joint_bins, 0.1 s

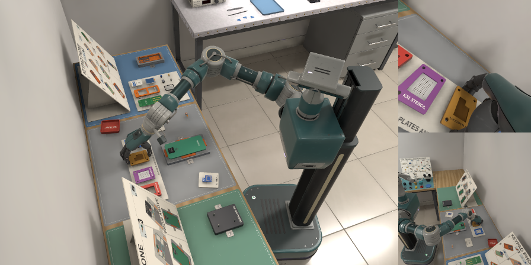R joints 105 24 -109 81 -101 51 -134, 673 -2 22, 0 0 -100, 95 31 0, 71, tips 15 5 125, 24 91 125, 6 91 125, -10 40 59, -21 40 53. Torso joints 450. Base. Camera 463 798 1094, -2 -65 -76, -100 3 1

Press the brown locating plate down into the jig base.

132 128 129 132 129 132 131 150 128 128 128 128 128 128 128 128 128 128 128 128 128 128 128 128 128 128 128
